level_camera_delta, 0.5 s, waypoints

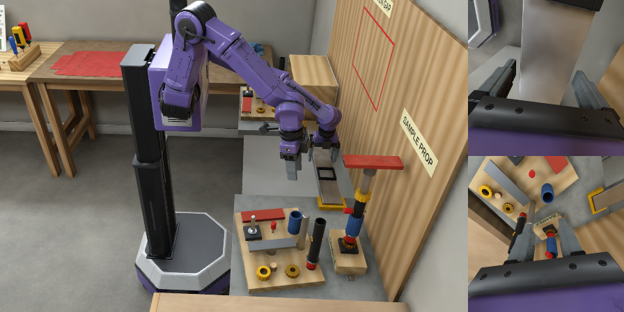R 190 726 891, 16 99 -7, 38 0 93, 40. L 387 988 1303, 1 100 0, 100 -1 -4, 94. Base. Camera 1808, 1 60 80, 100 -1 0

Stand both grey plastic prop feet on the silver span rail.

R447500445467486511497 L477429533500490500500 B500500500
